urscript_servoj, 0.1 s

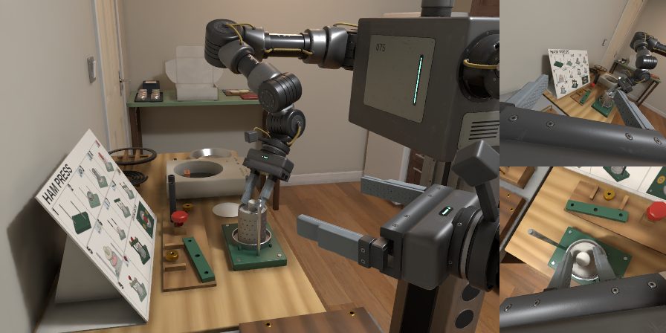R joints 95 11 -119 132 -60 -49 -10, 442 -54 964, 49 30 -82, 54 -84 1, 34. L joints 10 64 15 97 -59 44 -123, 497 419 1179, 45 -89 -7, -89 -45 9, 110. Torso joints 809. Camera 715 763 1364, -29 -89 -34, -95 30 2
servoj([1.6504, 0.1996, -2.0691, 2.2955, -1.0547, -0.8625, -0.1735]) # right
rq_move(175) # right
servoj([0.1702, 1.1106, 0.2588, 1.6900, -1.0353, 0.7691, -2.1387]) # left
rq_move(0) # left
set_torso([0.809])

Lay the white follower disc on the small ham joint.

servoj([1.6553, 0.1977, -2.0703, 2.3026, -1.0596, -0.8626, -0.1622]) # right
